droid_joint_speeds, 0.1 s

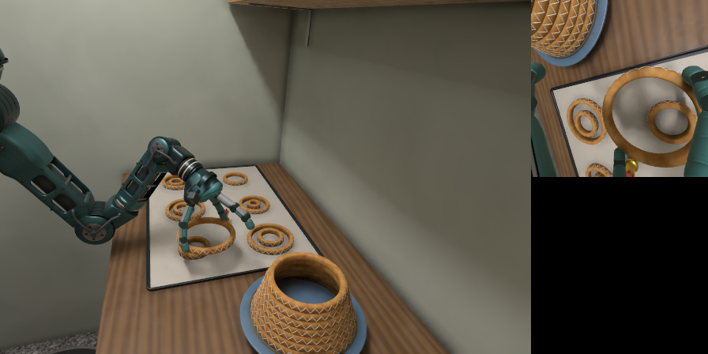R joints 31 24 120 -40 -87 -156, 425 -342 107, 11 -42 -90, -23 87 -44, 148, tips 0 -100 142, 79 45 147, -79 45 147. Torso joints 612. Base. Camera -3 -859 583, 68 60 -43, 68 -73 7

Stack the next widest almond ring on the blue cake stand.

[0.40, 0.53, -0.38, 0.35, 0.01, -0.27, 0.00, 0.000, 0.000, 0.000, 0.000, 0.000, 0.000, 0.000, 0.000, 0.000, 0.000, 0.000, 0.000, 0.00]
